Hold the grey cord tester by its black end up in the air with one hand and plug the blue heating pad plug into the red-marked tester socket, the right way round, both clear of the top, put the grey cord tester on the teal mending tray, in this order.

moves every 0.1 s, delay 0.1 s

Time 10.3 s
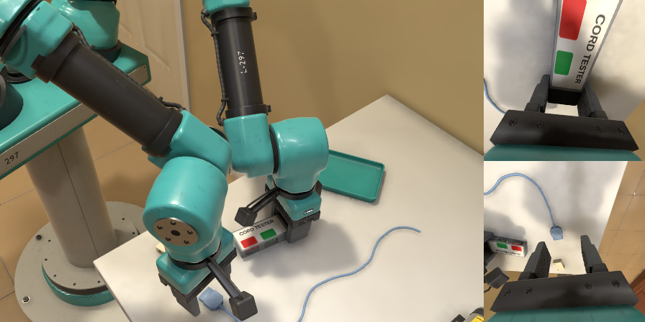C546 R487662341506600501434505425052 L523682385500600500456500590046

L500500500500500500490
L500500500500500500490
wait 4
L500492500
L500483501500500501500
R501502501 L499479504500501506500
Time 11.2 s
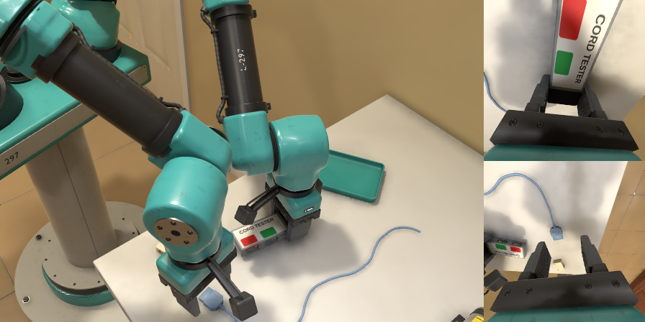C546 R487662341506600501434505425052 L523679386500600500456500590046

R503505501500500501500 L497479508500502512500
R504507502 L496484511501503516500
R505509503500499501500 L496490511501503517500
R505509503500499501500 L495493511500503517500
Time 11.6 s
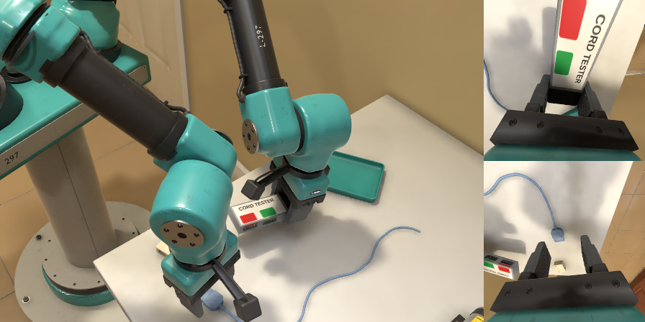C546 R489664341505600501434504425052 L522672389482598501459492591046

R505510503500499501500 L495494512500504517500
R505510502499499501500 L496494512501504517500
R506510502499499502500 L496493511501504517500
R506510503 L496492511500504517500
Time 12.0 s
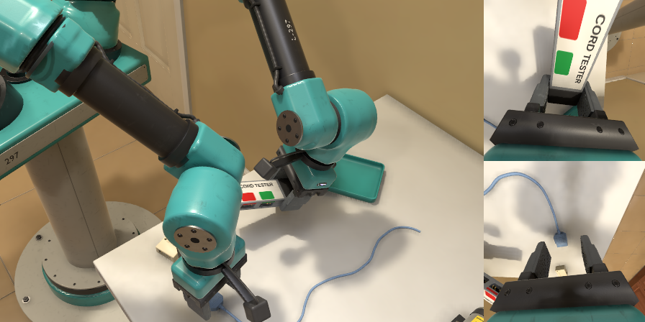C546 R491668342503600500435502424052 L520669394459591503468482593046

R505511503500500501500 L496492511500503517500
R504509502500500501500 L497494511501503515500
R503509502500499501500 L497495510501503513500
R503510501500499501500 L498497506500502509500
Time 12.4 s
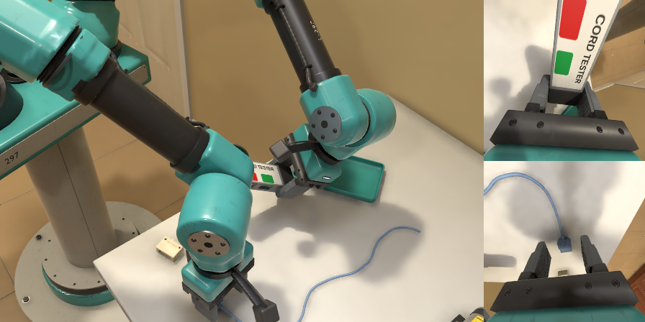C546 R493672343501600500435501424052 L518666399440579506477475594046

R502510501 L500498503
R501506501500500501500
R500502500 L499500500500500501500
hold
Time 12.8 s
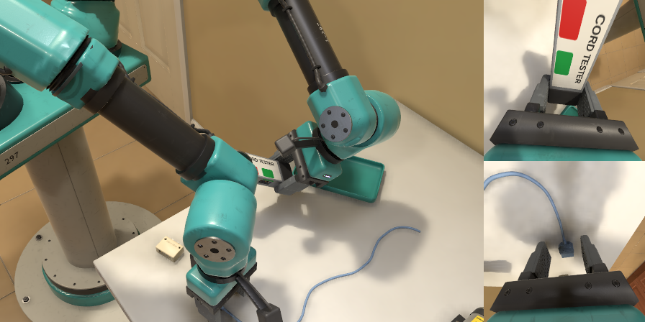C546 R494676344500600500436500423052 L518665400435576507480474594046

hold
R500505501
R500510501
R499512500
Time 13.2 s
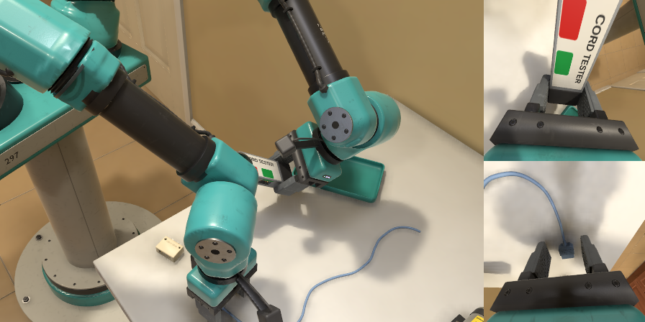C546 R494677344500600500436500423052 L517665400435575507480474594046

R499511500
R500509500
R501506500
hold
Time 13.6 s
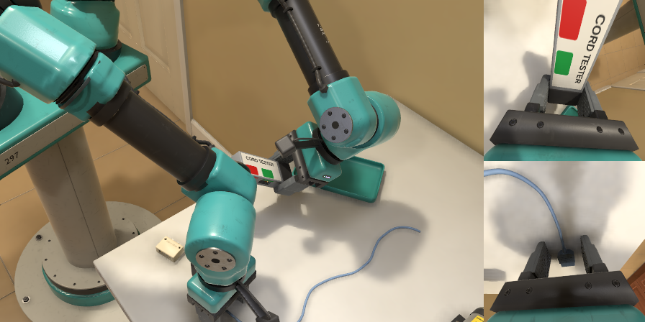C546 R494682344500600500436500423052 L517665400435575507480474594046

hold
R500500500500500500460
R500500500500500500460
R500500500500500500460
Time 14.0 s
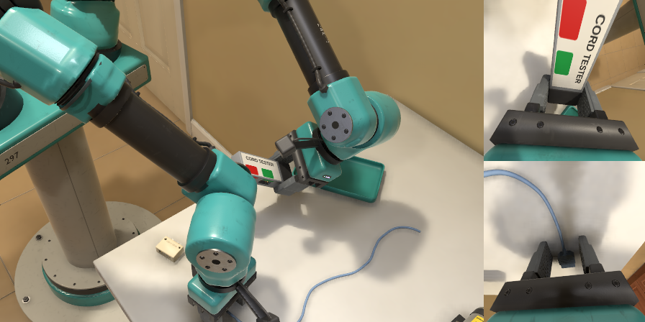C546 R494682344500600500436500423042 L517665400435575507480474594046

R500500500500500500463
hold
hold
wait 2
R501494502500501497500
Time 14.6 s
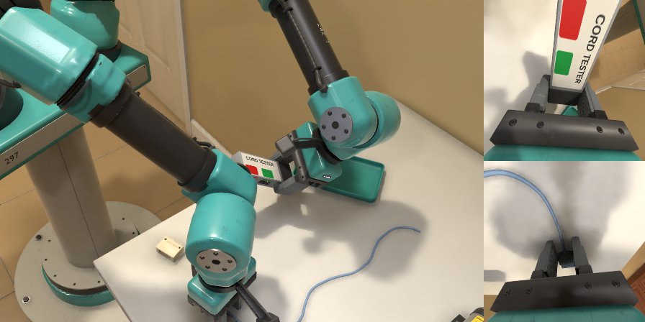C546 R494682344500600500436500423027 L517665400435575507480474594046

R502486503499502494500 L500499501499500501500
R504478506499503490500 L500499502498500502500
R505475510500505486500 L500499504497500504500
R507477514501506483500 L499499505496501505500
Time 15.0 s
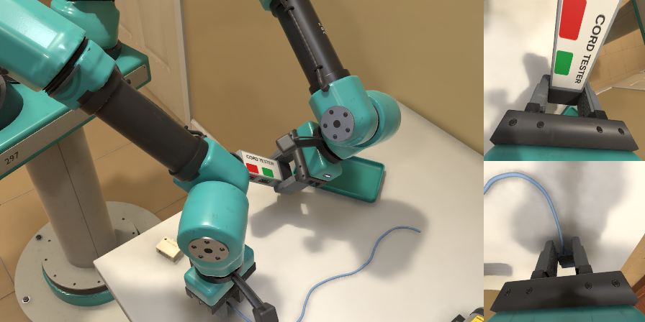C546 R495676345508600499434505425027 L518665400434575506480475595046

R508483516502505483500 L500499506496501505500
R508487517503505482500 L500499507496500505500
R508488518503505482500 L500498507495500505500
R508488518504505482500 L499498507495501505500
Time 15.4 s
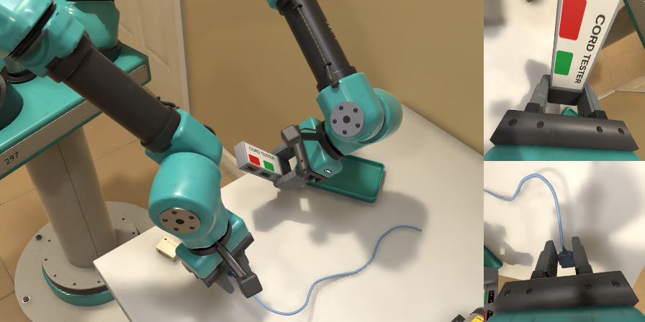C546 R498668352533594500432524431027 L517665403428570502483479596046

R508489517504505482500 L499499507496501505500
R508489517505505482500 L499499507496501505500
R508489518505504483500 L500499506496501505500
R507489519506503483500 L500499506496501505500
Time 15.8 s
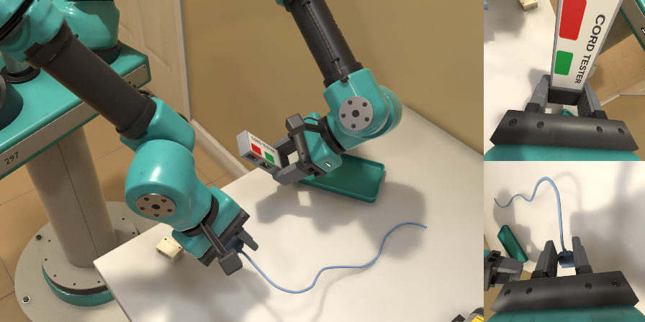C546 R502663359557582501436546438027 L517664406423564498485485598046

R507489518507502483500 L499499506496500504500
R507488517507502482500 L499499507496500504500
R507488517508502483500 L500499507496501505500
R507488517508502483500 L500499507496501505500
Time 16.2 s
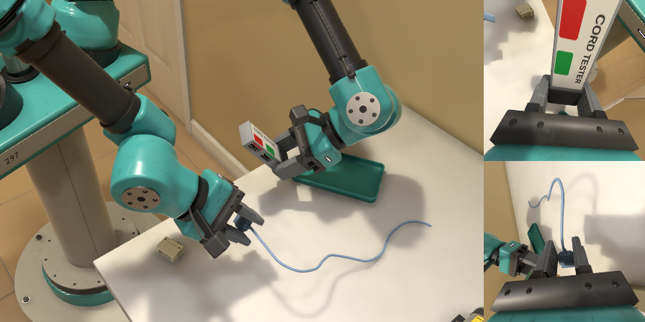C546 R505658367577564505448566446027 L517664409419559495487490599046

R506488517508501483500 L499498506496501505500
R506488516508501483500 L500499506496501505500
R506489516509501483500 L500499506496501505500
R506489516509500484500 L500499507496500504500
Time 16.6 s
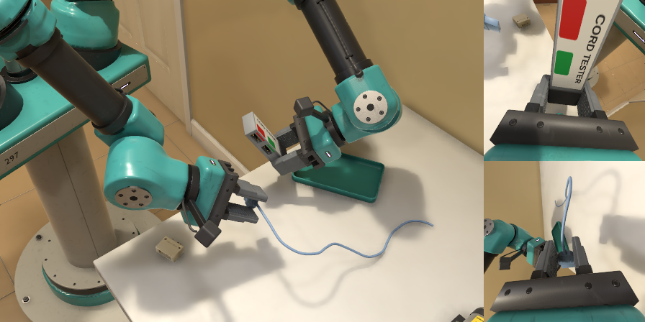C546 R508652374590542510466583456027 L516663412415552493489495599046

R506488516509500484500 L499499506496500504500
R506487516509500484500 L499498506496501505500
R506488517509500483500 L500499507496501505500
R506488517509500483500 L500499507496501504500
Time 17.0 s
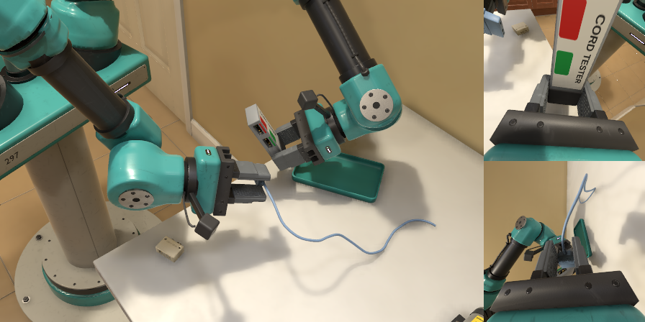C546 R511647381598517513488594468027 L516663414412546491490501599046

R505488517509500483500 L500499506496501505500
R504488517509500483500 L499498504496501505500
R504490518509500484500 L500499502496500504500
R502491519508500485500 L500498500496500504500
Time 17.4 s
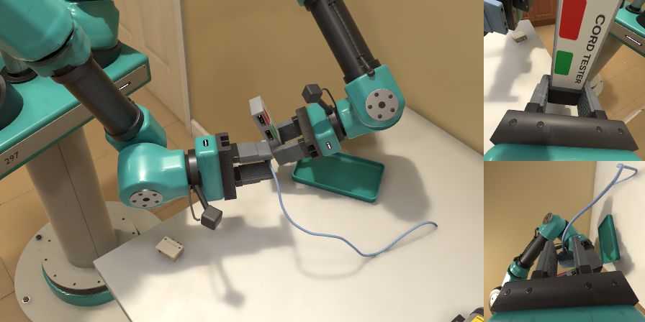C546 R513642389599490514512597481027 L516662417409539489491506599046

R502493519507499486500 L501498498497501504500
R501496514505499490500 L500499497498501503500
R501497509503500493500 L500499497
R500498504502500496500
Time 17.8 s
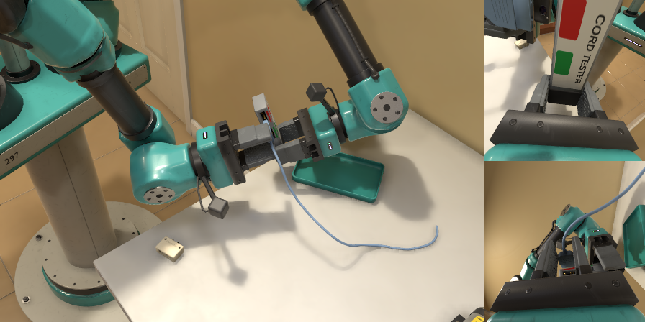C546 R514639396595470513531595491027 L516662416407534488491510599046

R500500501
hold
R500500500
hold
R499501503
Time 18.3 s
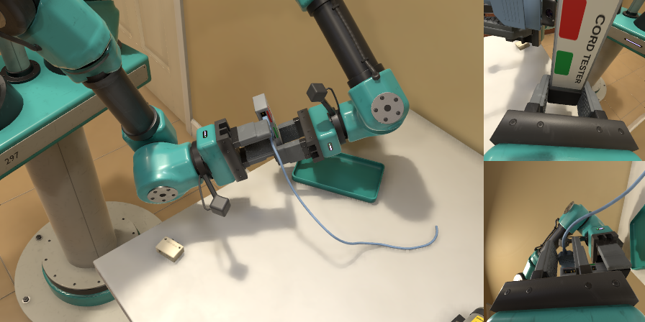C546 R514638397593466512534594493027 L516662416407534488491511599046

R498502505
R498502505
R499501504
hold
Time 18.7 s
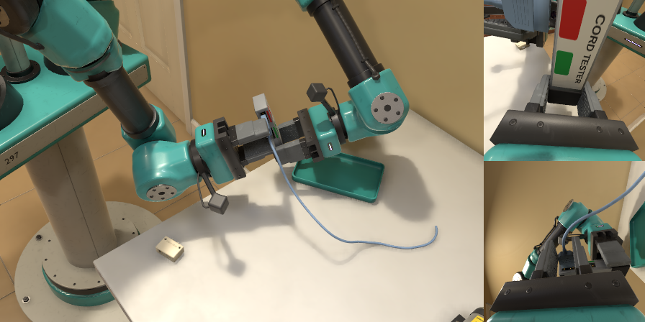C546 R513639399593467512534594493027 L516662416407534488491511599046

hold
hold
R500500501501501499500
R500500502501502499500
R500500503501502500500
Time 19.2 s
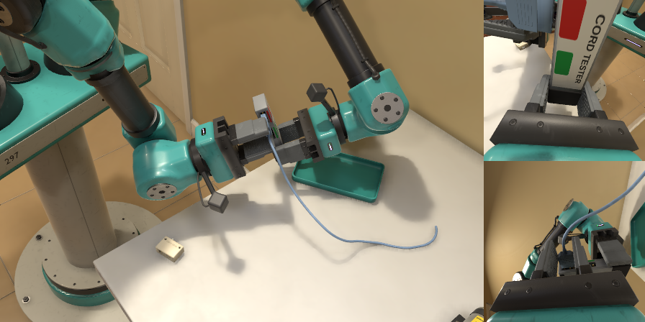C546 R513639400593466511535593493027 L516662416407534488491511599046

R499500503
R499501504 L500500500500499500500
R500501504 L500500499501499501500
hold
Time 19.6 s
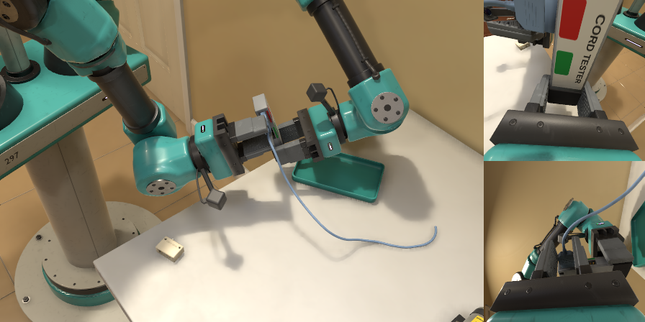C546 R513639401593466509535593494027 L516662416407534488491511599046

hold
hold
R500500503 L500500499502499500500
R500501505499499500500 L500500498503498500500
R499501507 L500499497504498500500
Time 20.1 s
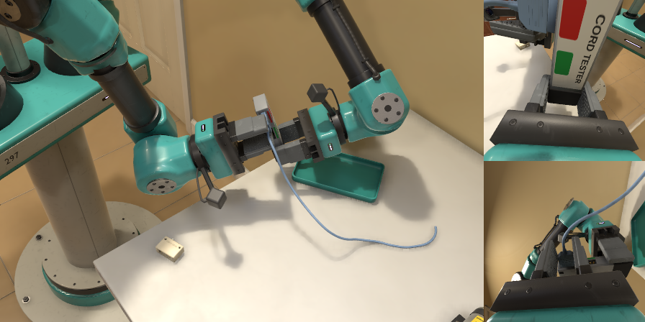C546 R513639402594466509535593493027 L516662416406533488491510599046

R499501507500498500500 L500499497504498501500
R500501508 L500499497504497501500
R500501508 L500499496505496501500
hold
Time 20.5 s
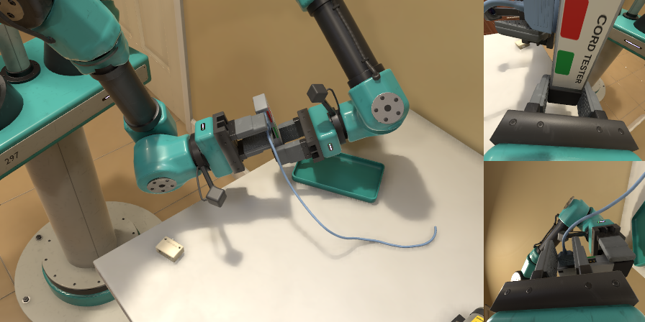C546 R513639403593465509535593493027 L516662416407533487490509599046

L500499496
R500501504 L500500497502499500500
R500501503 L500500499500500500500
R500500501500500500500 L500500500498501500500
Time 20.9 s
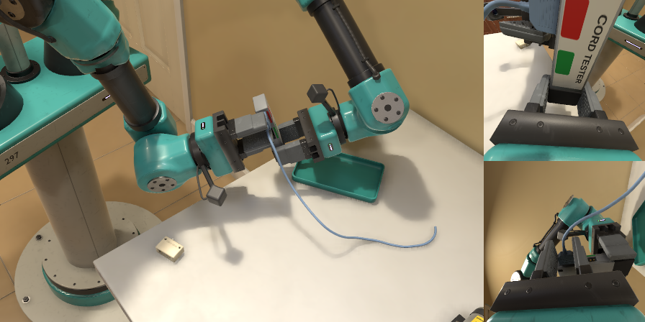C546 R512639403593465510535593494027 L516662416407534488490509599046

R500500500 L500499501497501500500
R500500499 L500499501498501500500
hold
hold
R500500499500501501517
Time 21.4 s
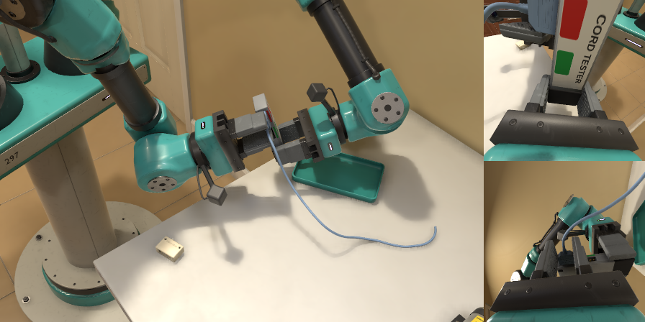C546 R512639404593465510535593494027 L516662416407533488491511599046

L500500500500500500500
R500500499500500500500
R499501499
R490504496 L502500500499501498500
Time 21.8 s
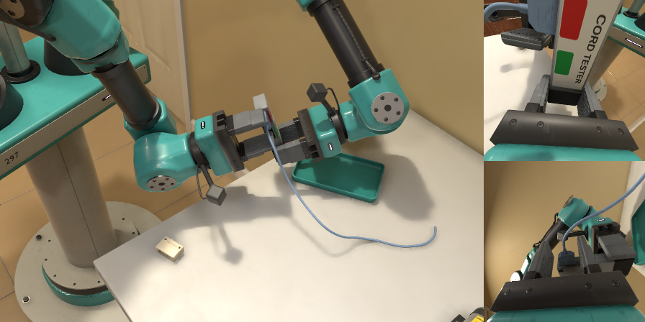C546 R512639403594466509535594494044 L516662416407533488491511599046

R481506492500501501516 L505500500499502496500
R477506489501502503500 L510502500499504490500
R479505489501503506500 L516503500498505485500
R485502490502505507500 L518503499498506483500
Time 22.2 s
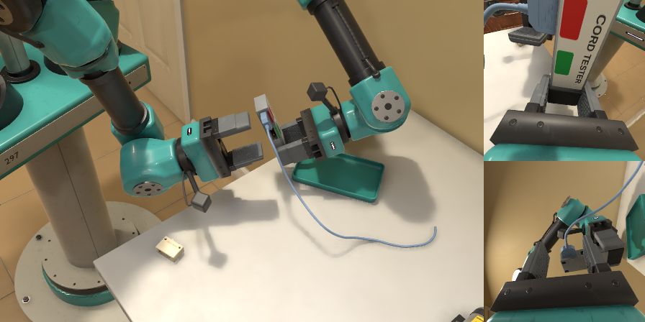C546 R506641400594468508533594494060 L519662416409540490495513599046

R490500491503506508500 L519504499498506483500
R493500492503505509500 L518504499498507483500
R494499492502505509500 L519503500498507482500
R493499492502506509500 L519503499497506482500
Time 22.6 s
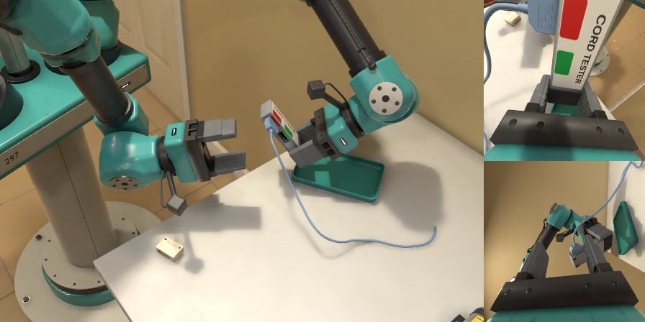C546 R500642396598479500521598495060 L527664416422562497508516598046

R493499492502506508500 L519503499497506482500
R493499492503506508500 L519503499498506482500
R493499492503506509500 L520502499498506483500
R493499493502505509500 L520502499498506483500
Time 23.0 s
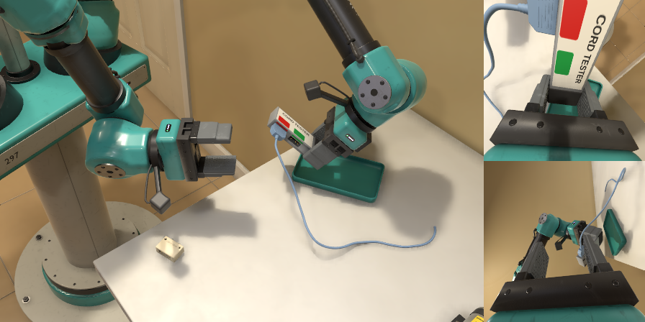C546 R497642393599492491508600498060 L535665415441581500521516596046

R493499493502505509500 L519502499498506483500
R493499492503506509500 L520502499498507482500
R493499492503506509500 L520503499498507482500
R492499492502506509500 L520503498497506482500
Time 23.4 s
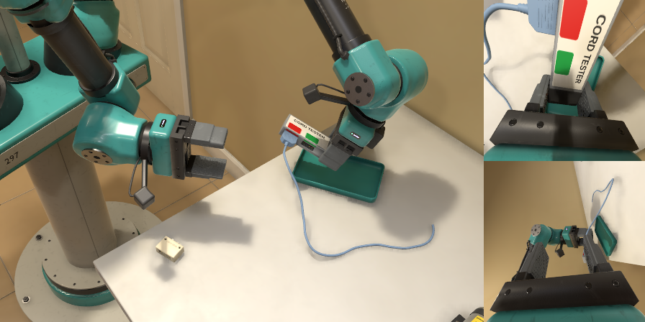C546 R494641390598506482494600502060 L544666415463593502534511593046

R492499492502506509500 L522505498497506482500
R493499492502505509500 L522510499498505484500
R493500493503505508500 L521514499498505486500
R494500495502504506500 L517514499498504489500
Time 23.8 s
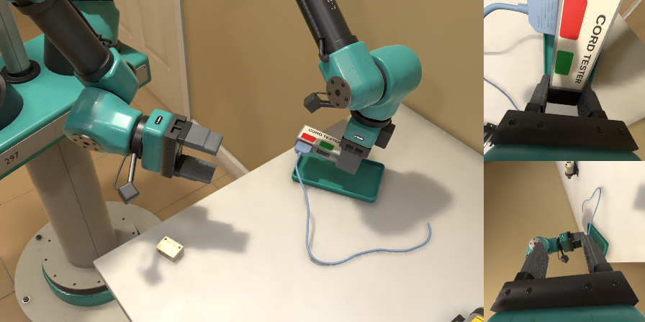C546 R491641386595519475482598506060 L553669414488599501545505589046

R497500497501503504500 L511511499499502493500
R499499498 L505506500500501496500
L501502500
L500499500500500500500
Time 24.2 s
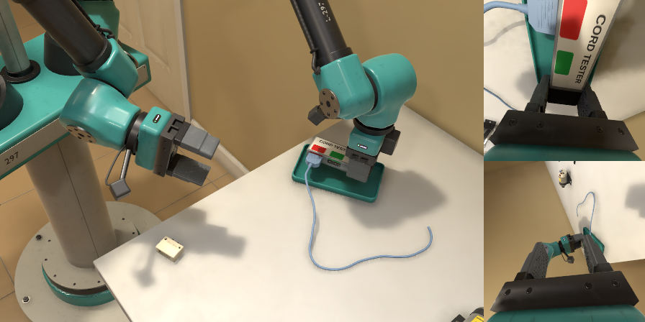C546 R489641384592526471476597509060 L559674414500600499549500587046

hold
hold
hold
hold
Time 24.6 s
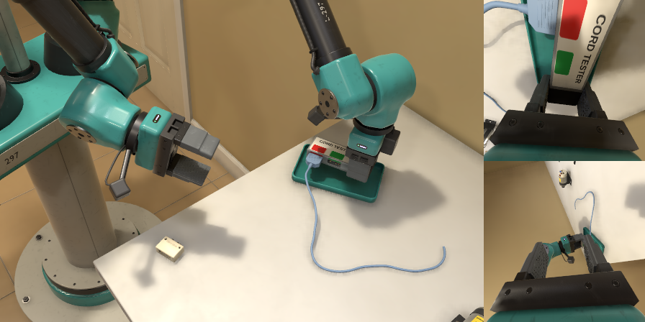C546 R489641384592526471476597509060 L559673414501600499549500587046

hold
L500507502
L501513503
L501515502
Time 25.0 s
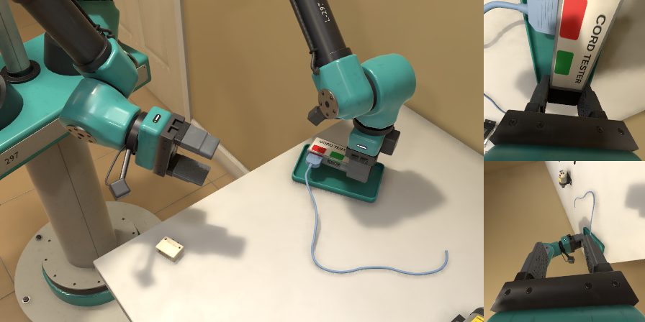C546 R489641384592526471476597509060 L559674414501600499549500587046

L500511500
L500509500
L500506501500500500510
L500503501500500500507
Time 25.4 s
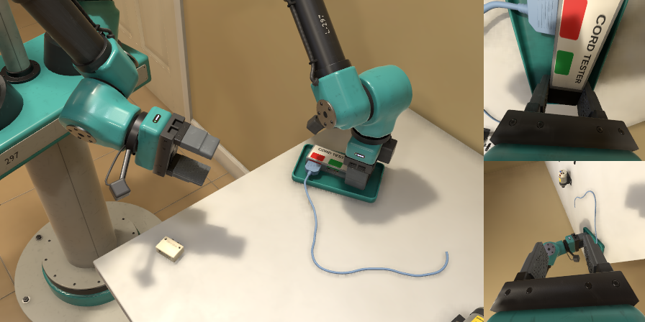C546 R489641384592526471476597509060 L559680414500600499549500587046

L500501500
hold
hold
hold
L500494500
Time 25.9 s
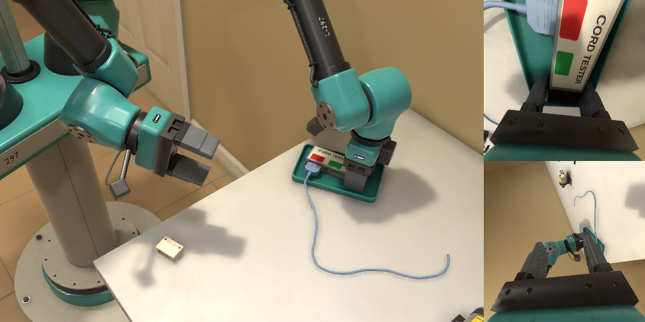C546 R489641384592526471476597509060 L559681415500600499549500587053

L500487500500500500507
L500478500
L500471500500500500538
L500462500
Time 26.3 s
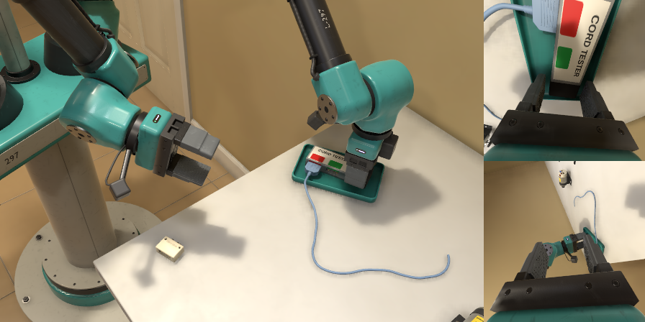C546 R489641384592526471476597509060 L559675415500600499549500587060

L500458500
L500454500
L500458500
L500467500
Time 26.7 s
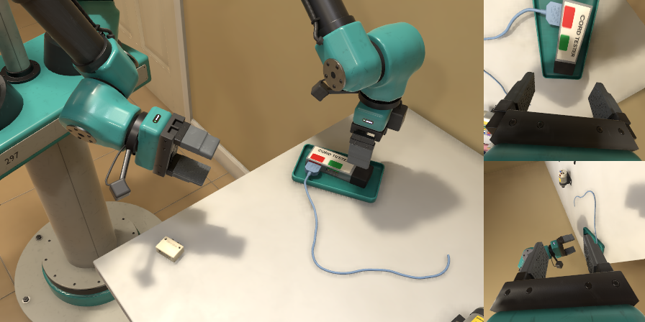C546 R489641384592526471476597509060 L559657415501600499549500587094

L500479500
L500490500
hold
hold
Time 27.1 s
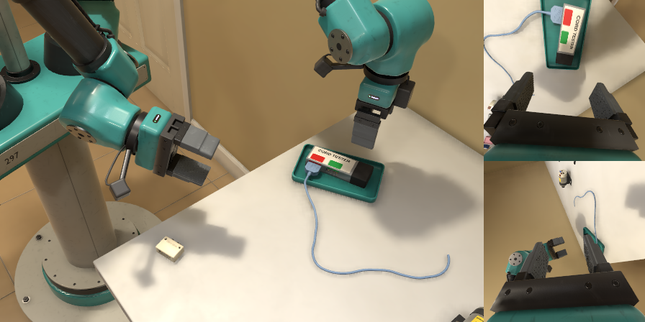C546 R489641384592526471476597509060 L559647415501600499549500587094

hold
hold
hold
hold
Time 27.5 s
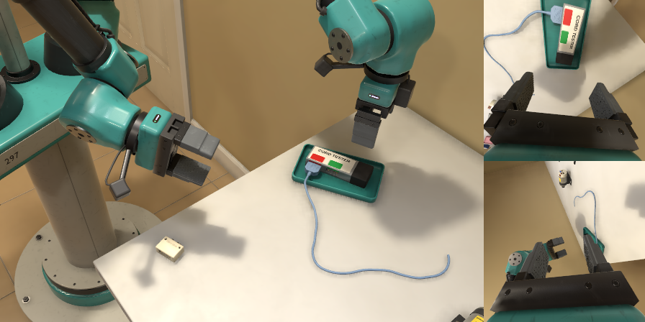C546 R489641384592526471476597509060 L559647415501600499549500587094

hold
hold
hold
hold
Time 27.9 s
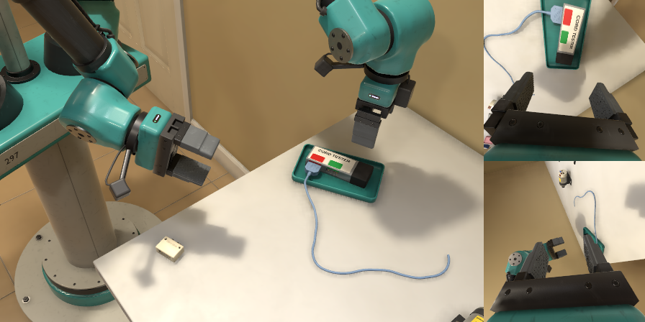C546 R489641384592526471476597509060 L559647415501600499549500587094

done
